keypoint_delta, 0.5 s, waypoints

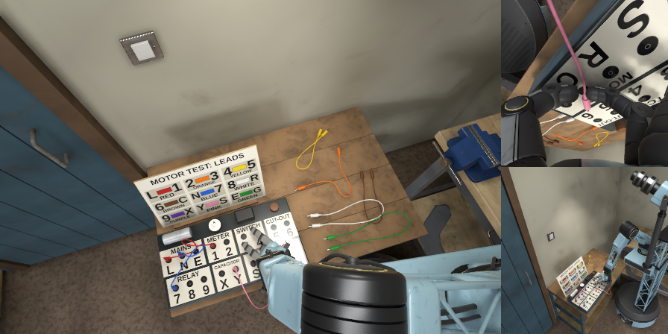R 32 1112 169, 9 96 27, -85 -7 53, 9, tips 0 -20 157, 30 125 157, 0 12 160, -30 125 157. Camera 1172, -6 91 42, 100 6 0

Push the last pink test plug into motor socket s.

R498504502491499505506500495t500505500i500500500m500491500r500500500
